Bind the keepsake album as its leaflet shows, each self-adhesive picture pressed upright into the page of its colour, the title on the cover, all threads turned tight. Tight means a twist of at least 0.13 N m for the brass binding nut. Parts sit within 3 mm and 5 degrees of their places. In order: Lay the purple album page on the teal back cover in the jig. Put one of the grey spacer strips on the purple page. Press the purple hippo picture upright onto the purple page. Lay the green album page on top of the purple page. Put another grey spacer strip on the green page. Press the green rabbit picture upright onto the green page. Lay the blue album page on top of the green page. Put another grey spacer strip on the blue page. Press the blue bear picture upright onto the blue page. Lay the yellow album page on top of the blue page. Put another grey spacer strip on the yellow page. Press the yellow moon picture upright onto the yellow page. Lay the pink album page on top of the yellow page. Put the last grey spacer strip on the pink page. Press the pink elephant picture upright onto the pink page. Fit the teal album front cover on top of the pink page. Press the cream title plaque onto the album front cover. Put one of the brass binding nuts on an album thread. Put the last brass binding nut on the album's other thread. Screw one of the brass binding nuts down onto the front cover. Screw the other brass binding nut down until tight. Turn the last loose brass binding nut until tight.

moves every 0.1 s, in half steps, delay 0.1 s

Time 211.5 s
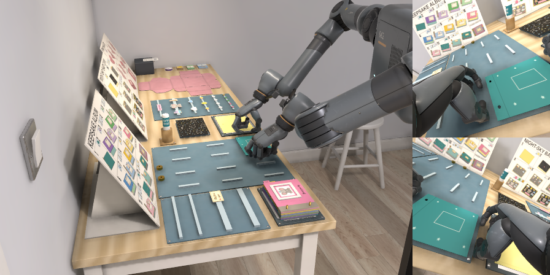C525 R535660600504598479400503493016t517524607i526569609m506544574r487540566e625557630 L542660556495598521594497533016t517476607i526431609m506456575r487459567e564593465

R499510498 L499510498
R499504494 L500506504
R502504490 L500504509
R502502490 L498504510i500500501
R503502492 L498504510
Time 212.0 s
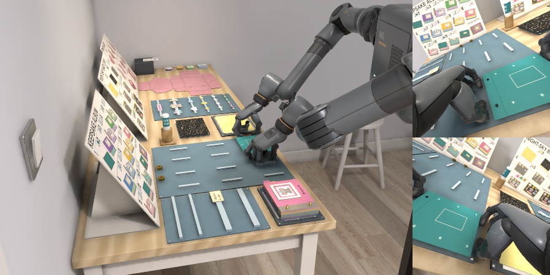C525 R535662599504598479400503493016t517524607i526569609m506544574r487540566e625560630 L542662557496598522595497532016t517476607i526431608m506456575r487459567e565594466

hold
Lt501501501
R499500498
Li500498502
Lt500502501
R499498498i500501500 L501502502
R501494497 L500498504500500500500
R500484496490500498500 L500488504507500501500t500501501e494494492
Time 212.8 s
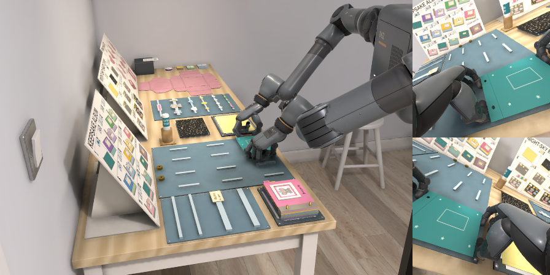C525 R535662598504598479400503493016t517524607i526569609m506544574r487540566e626560630 L542662558496598522595497532016t518477607i526432609m506456575r487459567e565594467

R499476494483500497500 L501476502517500503500e489494477
R498462487481498498500 L501464493520500504500t500499500e485494463
R500454478483498497500 L501454484520500504500e483494455
R502456466488500497500 L503458474514502502500
R506474451 L505474460
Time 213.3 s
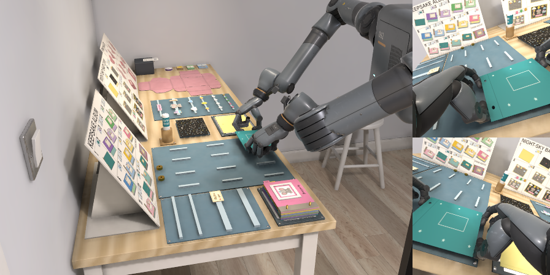C525 R535655596507594467400504493016t517524607i526570609m506544574r487540566e621549629 L542655556493594534594495533017t517477608i526430610m506456575r487459567e562593459

R510488442i500500501 L506484451
R510494427 L505490436i500500499e492490435
R508496405 L507494417i500501499e495486418
R509500394 L509498403e501486409
R509500392498498501500 L510498400e508484405
